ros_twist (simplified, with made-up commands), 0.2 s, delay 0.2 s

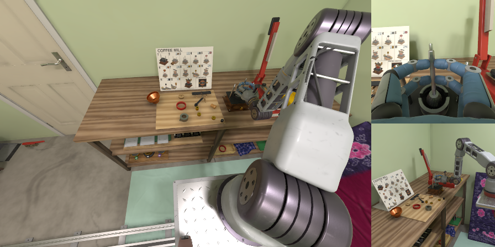R 833 -259 161, 100 0 -3, 0 -100 -2, 4, tips 19 -12 129, 18 9 130, -18 9 130, -18 -11 130. Base. Head -6 54. Camera 195 183 672, 58 -6 -81, -10 -99 0

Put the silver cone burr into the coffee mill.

twist: {linear: {x: 0.000, y: 0.000, z: 0.000}, angular: {x: 0.00, y: 0.00, z: 0.00}}
gripper: {position: 0.006}
thumb: {thumb_x: 0.000, thumb_y: 0.000, thumb_z: 0.000}
index: {index_x: 0.000, index_y: 0.011, index_z: 0.001}
middle: {middle_x: 0.000, middle_y: 0.011, middle_z: 0.000}
ring: {ring_x: 0.000, ring_y: -0.011, ring_z: 0.001}
cmd_vel: {linear: {x: 0.000, y: 0.000}, angular: {z: 0.00}}
head: {pan: 0.00, tilt: 0.00}
